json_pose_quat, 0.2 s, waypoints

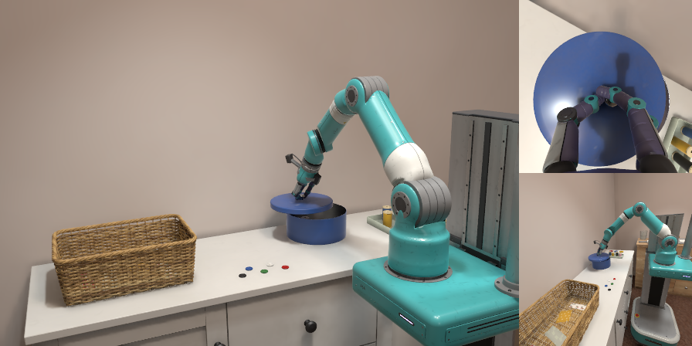R 93 -538 144, 5 -52 -85, -87 -44 21, 0, tips 0 -6 120, 10 -5 118, -10 20 123. Camera 770 859 593, -35 -91 -23, -93 37 -3
{"arm": {"position": [0.093, -0.538, 0.144], "rotation": [0.219, 0.834, -0.482, 0.159], "gripper": 0.000, "thumb": [0.000, -0.006, 0.120], "index": [0.010, -0.005, 0.118], "middle": [-0.010, 0.020, 0.123]}}

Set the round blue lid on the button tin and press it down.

{"arm": {"position": [0.057, -0.544, 0.139], "rotation": [0.236, 0.804, -0.526, 0.146], "thumb": [0.000, 0.015, 0.108], "index": [0.010, -0.016, 0.111], "middle": [-0.010, -0.007, 0.111]}}
